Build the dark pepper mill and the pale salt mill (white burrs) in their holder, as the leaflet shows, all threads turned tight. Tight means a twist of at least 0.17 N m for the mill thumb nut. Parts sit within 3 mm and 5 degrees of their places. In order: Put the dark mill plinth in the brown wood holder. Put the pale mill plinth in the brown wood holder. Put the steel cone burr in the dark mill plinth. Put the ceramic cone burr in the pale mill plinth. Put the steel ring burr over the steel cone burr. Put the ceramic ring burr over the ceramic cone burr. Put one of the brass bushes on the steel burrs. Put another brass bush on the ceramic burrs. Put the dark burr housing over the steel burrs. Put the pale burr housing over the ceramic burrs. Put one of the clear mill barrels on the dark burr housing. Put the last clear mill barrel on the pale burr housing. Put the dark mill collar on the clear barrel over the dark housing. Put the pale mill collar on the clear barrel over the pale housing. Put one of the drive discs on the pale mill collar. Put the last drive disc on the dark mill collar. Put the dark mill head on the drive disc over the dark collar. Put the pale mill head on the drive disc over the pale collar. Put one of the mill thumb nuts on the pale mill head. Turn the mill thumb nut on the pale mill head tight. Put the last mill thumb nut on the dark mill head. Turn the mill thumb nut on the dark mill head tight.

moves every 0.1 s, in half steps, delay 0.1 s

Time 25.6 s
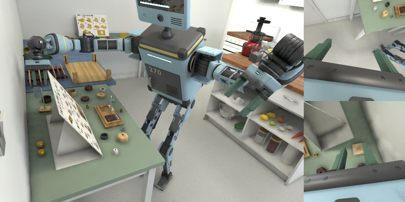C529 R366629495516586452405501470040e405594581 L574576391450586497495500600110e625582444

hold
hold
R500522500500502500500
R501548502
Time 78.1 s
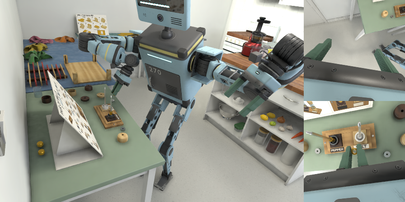C529 R459635509459587472446501584014e412576559 L574576391449586497495500600110e625581444

R476452499502502499500
R487474499
hold
R500500500
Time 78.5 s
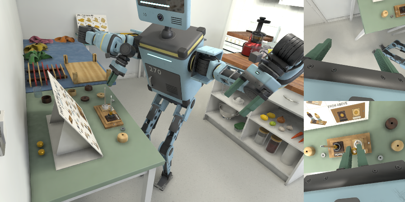C529 R455625509459587473446500584014e411573563 L574577391450586497495500600110e625581444

hold
R497500499
R480502493
R465504488
R470506490
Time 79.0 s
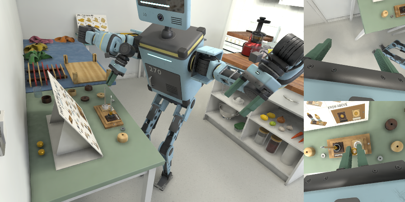C529 R452626508459587473446500584014e410574565 L574576391450586497495500600110e625581444

R485508495
R497516497
R499524498
R500530500
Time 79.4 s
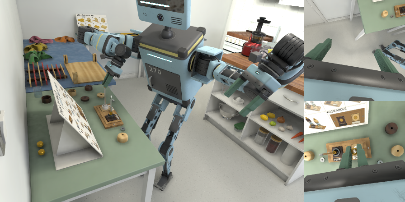C529 R449628506459587473446500584014e409576566 L574576391450586497495500600110e625581444

R501538502
R503562501e499530492
R500598500e500548489
R497600497500498500500e501556491
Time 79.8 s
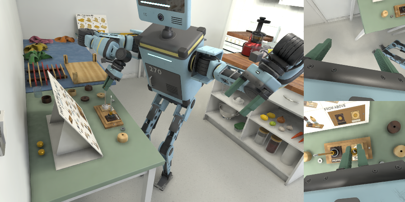C529 R449639506458587473446500584015e409582565 L574577391450586498495500600110e625582444

R502590499e503552490
R503566503e503538492
R503540501
R502520499
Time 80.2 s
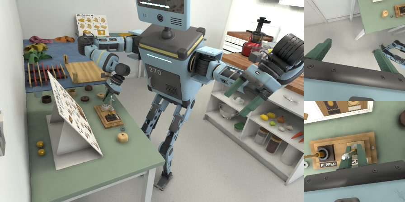C529 R449655506458587473446500584014e410591563 L574576391450586497495500600110e625582444

R502510499499500498514
hold
hold
hold
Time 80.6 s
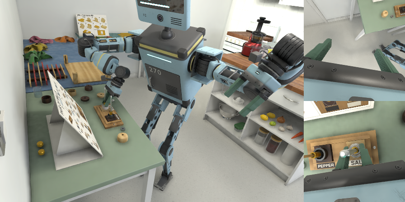C529 R449658506459587473446501584028e410592563 L574576391450586497495500600110e625582444

hold
hold
R500472500
R500444500501500502540
R497424499501502502540e496454506
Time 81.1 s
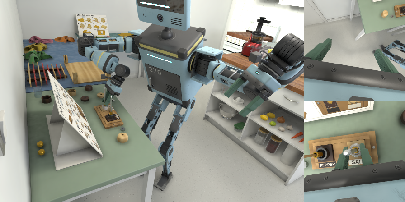C529 R449652506458587473446500584028e409589564 L574576391450586497495500600110e625582444

R494420500500504500540e497448510
R484422502500504500529
R476434505500504500500
R465450510500504500500
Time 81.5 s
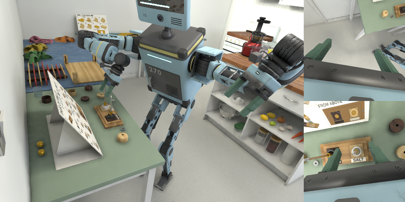C529 R446636507458587474448500585071e408579568 L574576391450586497495500600110e625582444

R455464511500504500500
R445480513500504500500
R435494515502506499500
R423508518500506500500e487504570
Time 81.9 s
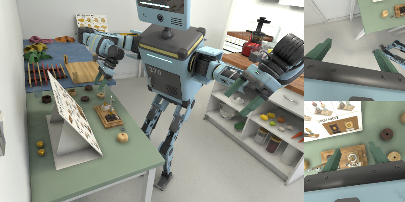C529 R434630510457587475451500587071e405578579 L574576391450586497495500600110e625582444

R411520520500504500500
R398528525500504500500
R386534528500506500500
R380536528
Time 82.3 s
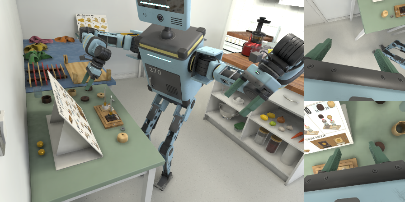C529 R413636514456587477454500589071e404582597 L574576391450586497495500600110e625582444

R382536527500504500500e505514561
R380536528500504500500e506510554
R381534526500504500500e505512541
R383540525500504500500e504516526
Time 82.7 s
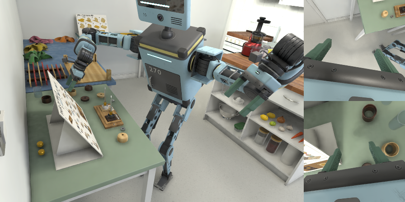C529 R386643520456587478457500590071e405585608 L574576391450586497495500600110e625581444

R385542520500506500500e501512508
R392540509
R400540497501504502500
R421536490501504502500
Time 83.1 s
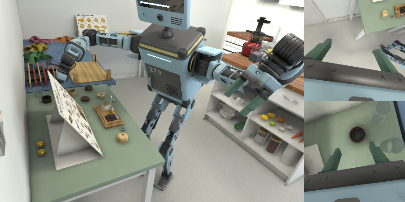C529 R362652523455587480460500592071e404588607 L574576391450586497495500600110e625582444

R447528486
R474514489498502501500
hold
hold
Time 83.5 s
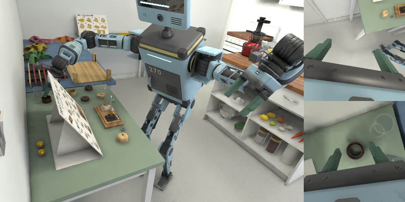C529 R355656521454587481461500592071e404590603 L574576391450586497495500600110e625582444

hold
R500500500
hold
R500512500
R501534497
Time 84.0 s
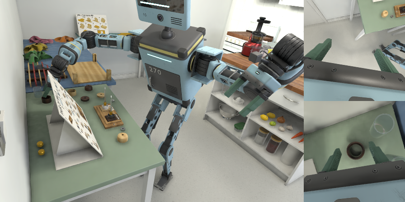C529 R355657521454587480461500592071e404590603 L574576391450586497495500600110e625582444

R501550497
R502552499
R500540500
R500522500
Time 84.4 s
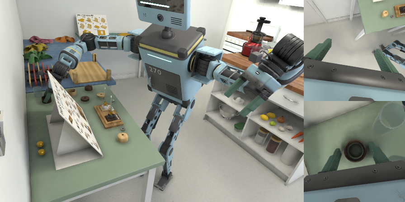C529 R355667520454587481461500592071e404594600 L574576391450586497495500600110e625582444

R500508500
hold
hold
R502500499500500500460
R502500499500500500460
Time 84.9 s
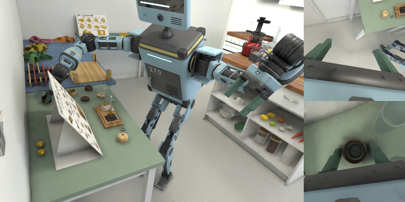C529 R355668520454587481461500592071e404594600 L574576391450586497495500600110e625582444

R500500500500500500460
R500500500500500500460
R500500500500500500490
R500500500500500500490
R500500500500500500490
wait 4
R517480506500498500500e500484515
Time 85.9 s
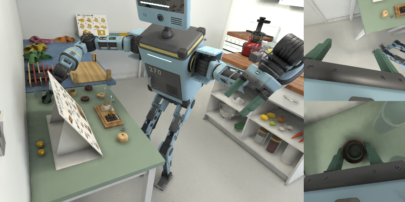C529 R355668520454587481461500592053e404594600 L574576391450586497495500600110e625582444

R538458509500496500500
R554442506500492500500
R565438500500488500500
R574442492500484500500
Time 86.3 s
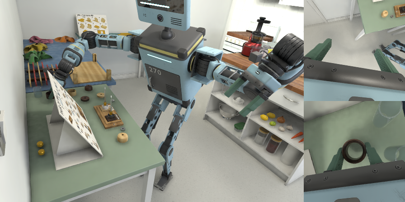C529 R366657522455586478456500590053e404590607 L574576391450586497495500600110e625582444

R578446484501480497500
R580452475501480497500
R584456467500480500500e498484490
R595458458500480500500e496480474
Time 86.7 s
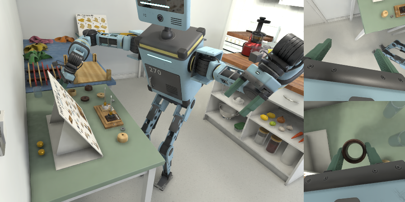C529 R384646517459586471443500582053e404586609 L574576391450586497495500600110e625582444

R603456451500482500500e495480459
R610454446500480500500e495480448
R610454446500480500500e498476434
R612456447501480497500e499476432
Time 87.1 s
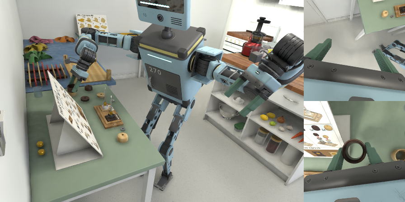C529 R407636506463586466432500573053e404582598 L574576391450586497495500600110e625582444

R612454445499480498500e504472423
R612456445500480500500e508468417
R612458447500482500500
R613460449500482500500
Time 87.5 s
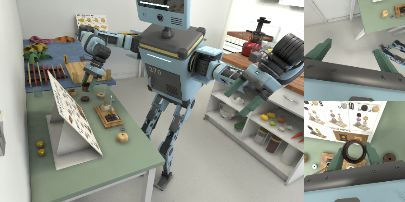C529 R432627495469587461422500563053e406576580 L574577391450586498495500600110e625582444

R615464448500480500500
R605478454500480500500e531476415
R593492463499480498500e531484427
R571512474499484498500e524498447
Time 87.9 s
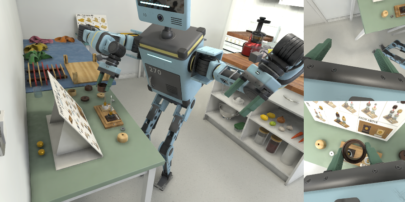C529 R455622485475587457414500551053e412571561 L574576391450586497495500600110e625582444

R549534483500488500500
R524564490
R509590496
R500610500499498498500e500560489
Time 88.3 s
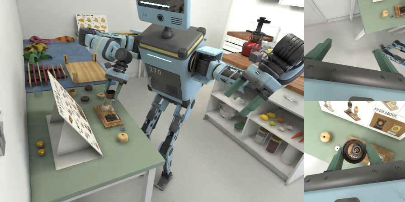C529 R461635483477587456411500546053e414578555 L574577391450586497495500600110e625582444

R500612500
R501594502
R501568502
R500534500
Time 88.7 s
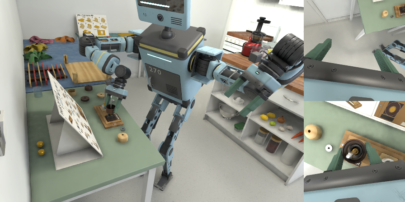C529 R461655483478587456411500546053e414590553 L574576391450586497495500600110e625582444

hold
hold
hold
R501500504486500508500
R503500507474500515500e502512499
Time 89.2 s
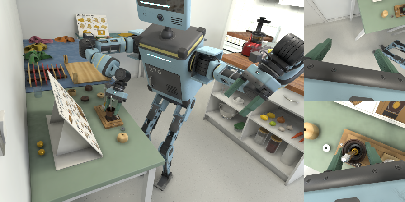C529 R461656483477586455411500546053e414591554 L574576391450586497495500600110e625582444

R505504507480500510500
R503504501
R499506496498500501500
R497504493
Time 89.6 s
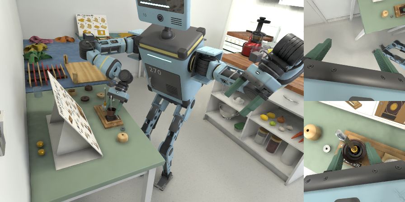C529 R462657484472579445411500546053e415593553 L574576391450586497495500600110e625582444

R498504494502500499500
R499506498506500498500
R500508500509500494500
R500508500512500493500
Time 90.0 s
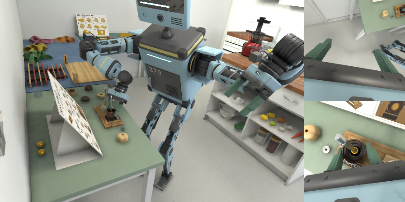C529 R462658483473580447411500546053e415593553 L574576391450586497495500600110e625582444

R500504500510500494500
R500502500
hold
hold
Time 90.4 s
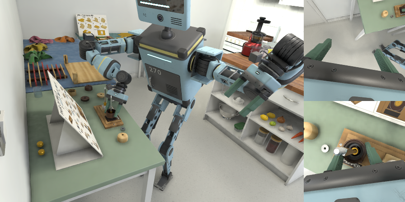C529 R462659483476584452411501546053e415593553 L574576391450586497495500600110e625582444

R499506503504500499500
R499510503509502496500
R499512503
R500512500504500499513
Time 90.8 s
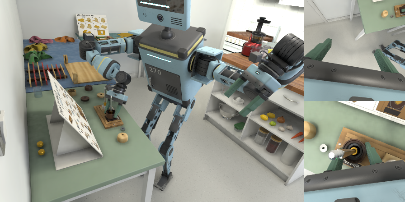C529 R461660483477586455411500546053e415593553 L574576391450586497495500600110e625582444

hold
hold
hold
hold
hold
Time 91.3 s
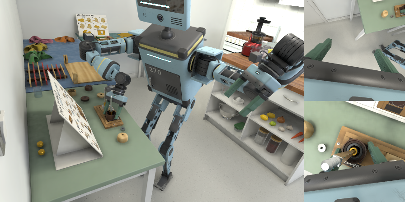C529 R461662483477587456411500546066e415594553 L574576391450586497495500600110e625582444

R505476507
R509446518500498500505e496464506
R512416525498496501500e491444514
R516400530500492500500e492436518
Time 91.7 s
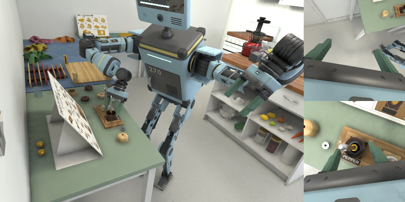C529 R463651487478586455411500545071e414587554 L574576391450586497495500600110e625582444

R514404531500486500500e490438528
R510416530500482500500
R502430532502482499500
R492442533502482499500
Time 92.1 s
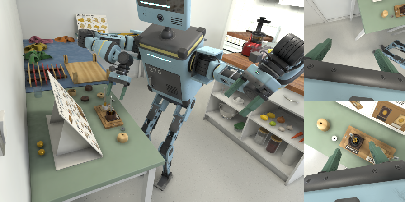C529 R465633493483586453406500534071e411576562 L574576391450586498495500600110e625582444

R481456533500480500500
R473470534500480500500
R462482539502482499500
R452494541502482499500
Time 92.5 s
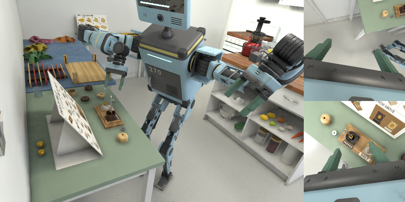C529 R459625501490586451402500520071e406574578 L574576391450586498495500600110e625582444

R442506544502480499500e481518611
R431518549500480500500e492524621
R416526555499480498500e503532637
R404532562501480497500
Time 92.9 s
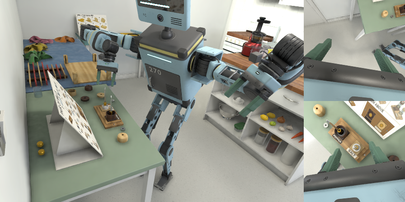C529 R444628511497586450400500506071e404579604 L574576391449586498495500600110e625582444

R400534563502480499500
R399534566500480500500
R401534565500480500500
R401532565500480500500
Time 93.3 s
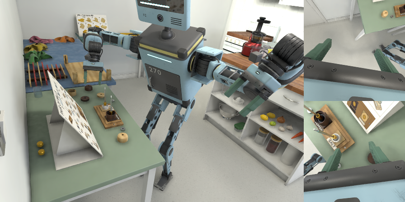C529 R422635525505586450400501492071e411586630 L574576391450586497495500600110e625582444

R400532563500480500500
R398534564500480500500
R402536562500478500500
R407536558501478502500
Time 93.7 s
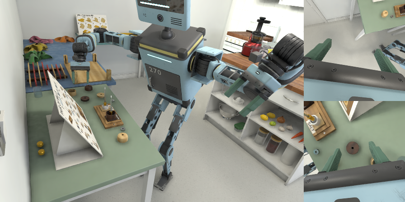C529 R401643539512586451403501477071e416588639 L574576391450586497495500600110e625582444

R423538550501480502500
R440542539500480500500
R463542526500484500500
R478540515501488502500
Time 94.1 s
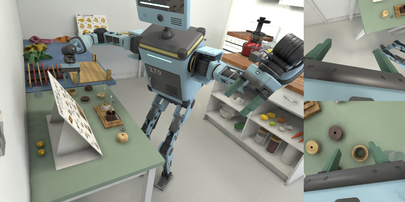C529 R387651548518586453407500464071e416589639 L574576391450586497495500600110e625582444

R490526506501492502500
hold
hold
hold
R501526502
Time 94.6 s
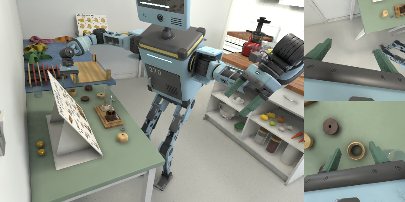C529 R386655548519587454408500461071e415589637 L574576391450586497495500600110e625582444

R501552502
R501562502
R500554500
R500536500
